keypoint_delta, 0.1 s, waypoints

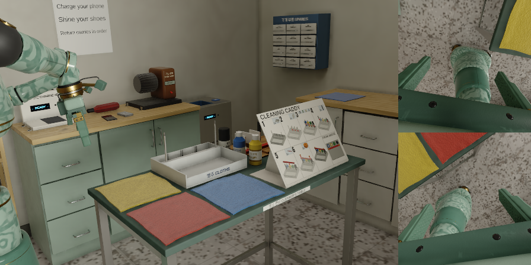R -339 289 1035, 15 99 6, 32 1 -95, 110. L -528 368 1492, 0 100 0, 58 0 -82, 110. Base. Camera 610, -1 27 96, 100 5 0

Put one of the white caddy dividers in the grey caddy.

R498499504500500499500499499 L497501504501499499501500499 B501512483
